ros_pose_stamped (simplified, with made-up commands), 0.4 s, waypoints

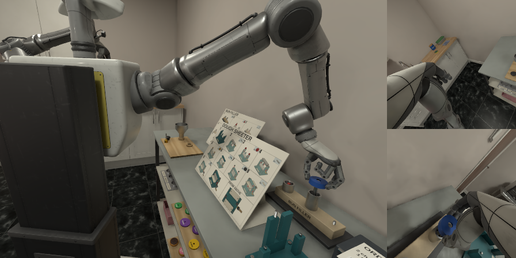R 66 -784 163, 0 0 -100, -71 -70 0, 45, tips 13 19 134, 26 80 136, 7 81 135, -11 47 60. L 592 248 522, 0 0 -100, -100 0 0, 104, tips 9 10 133, 25 -112 135, 7 -113 135, -11 -113 131. Base. Camera -494 -376 491, 96 6 -29, 7 -100 4
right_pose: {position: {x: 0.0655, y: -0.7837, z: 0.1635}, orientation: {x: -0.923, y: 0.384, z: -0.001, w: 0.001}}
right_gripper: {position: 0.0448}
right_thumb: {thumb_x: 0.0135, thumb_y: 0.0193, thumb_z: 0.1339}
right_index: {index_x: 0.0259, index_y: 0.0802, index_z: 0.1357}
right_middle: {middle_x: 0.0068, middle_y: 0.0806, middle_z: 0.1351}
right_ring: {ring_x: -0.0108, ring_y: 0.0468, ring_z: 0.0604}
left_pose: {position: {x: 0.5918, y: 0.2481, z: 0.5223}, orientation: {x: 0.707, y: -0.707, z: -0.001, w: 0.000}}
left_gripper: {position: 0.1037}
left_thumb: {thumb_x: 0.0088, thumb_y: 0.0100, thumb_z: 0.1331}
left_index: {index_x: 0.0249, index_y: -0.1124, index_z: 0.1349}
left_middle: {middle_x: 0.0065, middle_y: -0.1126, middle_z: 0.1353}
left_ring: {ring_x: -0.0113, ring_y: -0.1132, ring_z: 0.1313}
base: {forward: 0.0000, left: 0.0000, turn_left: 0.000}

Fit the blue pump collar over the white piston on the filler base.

right_pose: {position: {x: 0.0652, y: -0.7834, z: 0.1528}, orientation: {x: -0.923, y: 0.384, z: -0.001, w: 0.000}}
right_gripper: {position: 0.0299}
right_thumb: {thumb_x: 0.0144, thumb_y: 0.0373, thumb_z: 0.1301}
right_index: {index_x: 0.0247, index_y: 0.0714, index_z: 0.1343}
right_middle: {middle_x: 0.0066, middle_y: 0.0729, middle_z: 0.1330}
right_ring: {ring_x: -0.0108, ring_y: 0.0462, ring_z: 0.0607}
left_pose: {position: {x: 0.5916, y: 0.2480, z: 0.5223}, orientation: {x: 0.707, y: -0.707, z: -0.002, w: 0.001}}
